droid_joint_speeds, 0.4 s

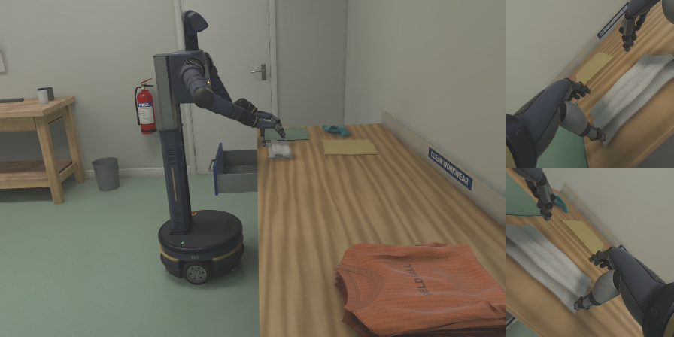R joints 56 70 -97 124 -10 -44 88, 477 -238 887, 33 4 -94, 91 26 33, 90, tips 15 -6 125, 21 99 126, 4 99 125, -13 100 122, -27 97 106. L joints 22 11 -64 111 -21 -77 54, 465 -52 886, 34 -3 -94, -91 23 -34, 90, tips 15 6 125, 21 -99 126, 4 -99 125, -13 -100 122, -27 -98 106. Torso joints 750. Base. Camera 479 -2319 1490, -5 94 -34, 100 4 -4

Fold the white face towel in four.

[0.52, -0.19, -0.19, -0.13, 1.25, -0.05, -0.88, 0.06, 0.000, 0.000, 0.000, 0.000, 0.000, 0.000, 0.000, 0.000, 0.000, 0.000, 0.000, 0.000, 0.000, 0.000, 0.000, 0.26, -0.19, 0.18, -0.22, 0.71, -0.34, -0.38, 0.06, 0.000, 0.000, 0.000, 0.000, 0.000, 0.000, 0.000, 0.000, 0.000, 0.000, 0.000, 0.000, 0.000, 0.000, 0.000, 0.000, 0.000, 0.000, 0.000]
